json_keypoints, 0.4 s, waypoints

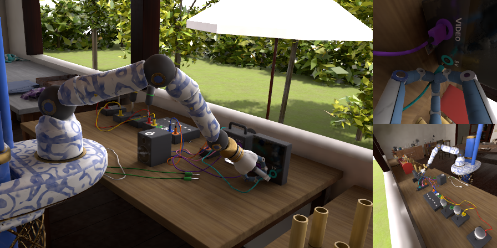R 643 -401 797, 69 -37 -62, 30 -64 71, 1, tips 0 -10 133, 5 3 130, -8 6 133. Base. Camera -416 -1059 1376, 67 68 -31, 72 -69 5
{"arm": {"points": [560.1, -356.2, 871.6, 639.5, -393.9, 789.2, 645.8, -407.4, 804.2], "thumb": [0.0, -9.6, 132.6], "index": [5.3, 3.0, 129.8], "middle": [-7.8, 6.4, 133.3]}, "base": [0.0, 0.0, 0.000]}

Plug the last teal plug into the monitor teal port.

{"arm": {"points": [564.4, -354.4, 872.4, 643.5, -393.1, 790.3, 649.5, -405.9, 804.5], "thumb": [0.0, -3.4, 128.5], "index": [1.3, 1.0, 127.6], "middle": [0.3, -0.5, 126.1]}, "base": [0.0, 0.1, 0.000]}
